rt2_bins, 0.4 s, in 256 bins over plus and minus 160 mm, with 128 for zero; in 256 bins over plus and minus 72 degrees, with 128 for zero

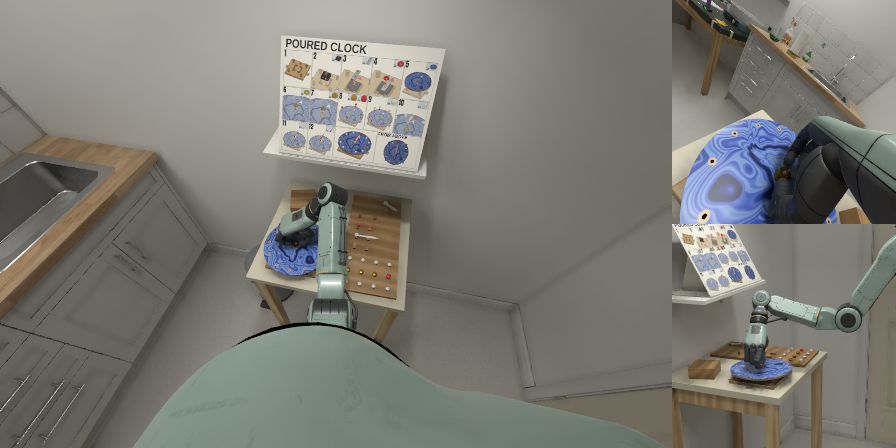R 624 -34 43, 1 4 -100, 29 95 5, 11, tips 22 35 129, 23 78 131, 8 52 90, -13 48 80. Base. Head -17 53. Camera 102 -22 822, 58 -18 -80, -30 -96 0

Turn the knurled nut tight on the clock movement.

0 128 128 129 128 128 129 246 128 132 128 129 125 128 128 128 128 128 128 128 128 128 128 128 128
